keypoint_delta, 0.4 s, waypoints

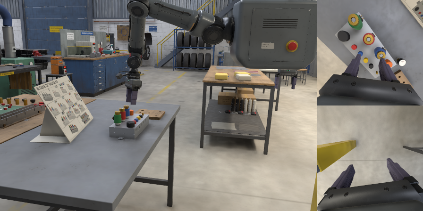R 800 280 1749, 0 100 0, -100 0 5, 94. L -141 327 1465, -10 99 -5, -47 0 88, 54. Base. Camera 485, 0 23 97, 100 -2 0

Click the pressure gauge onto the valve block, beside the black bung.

R500500500 L458507605542500522478501505 B500500500
